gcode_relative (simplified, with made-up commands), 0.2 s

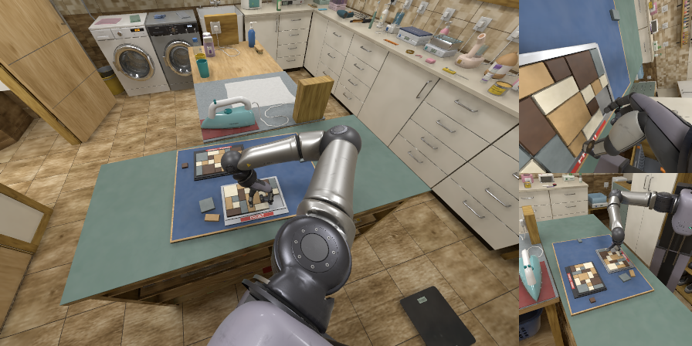R 260 -333 46, -21 36 -91, -69 -71 -13, 39, tips 13 4 105, 13 75 105, 5 36 62, -8 34 55. Base. Head -57 52. Camera 92 -65 632, 34 -51 -79, -84 -55 0

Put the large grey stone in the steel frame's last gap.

G91 G1 X-1.0 Y-0.1 Z5.4 A0.0 B0.0 C0.0 S39.2
M100 (index) -0.9 0.2 0.1
